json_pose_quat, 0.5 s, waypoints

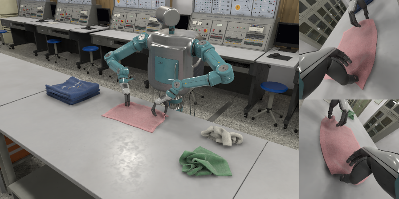R 429 -130 828, 2 2 -100, 70 71 2, 45, tips 15 16 125, 21 76 126, 4 75 126. L 426 142 828, 2 -2 -100, -70 71 -2, 47, tips 15 -15 124, 21 -78 126, 3 -77 126. Base. Camera 1632 934 1598, -73 -53 -42, -59 81 0
{"right": {"position": [0.429, -0.130, 0.828], "rotation": [0.005, 0.380, 0.925, 0.012], "gripper": 0.045, "thumb": [0.015, 0.016, 0.125], "index": [0.021, 0.076, 0.126], "middle": [0.004, 0.075, 0.126]}, "left": {"position": [0.426, 0.142, 0.828], "rotation": [0.005, -0.378, 0.926, -0.010], "gripper": 0.047, "thumb": [0.015, -0.015, 0.124], "index": [0.021, -0.078, 0.126], "middle": [0.003, -0.077, 0.126]}, "base": [0.000, 0.000, 0.000]}

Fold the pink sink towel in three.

{"right": {"position": [0.420, -0.143, 0.857], "rotation": [0.005, 0.344, 0.939, 0.012], "gripper": 0.053, "thumb": [0.015, 0.013, 0.124], "index": [0.021, 0.081, 0.125], "middle": [0.004, 0.081, 0.125]}, "left": {"position": [0.417, 0.155, 0.854], "rotation": [0.005, -0.340, 0.940, -0.013], "gripper": 0.052, "thumb": [0.015, -0.013, 0.124], "index": [0.021, -0.081, 0.126], "middle": [0.004, -0.080, 0.126]}}
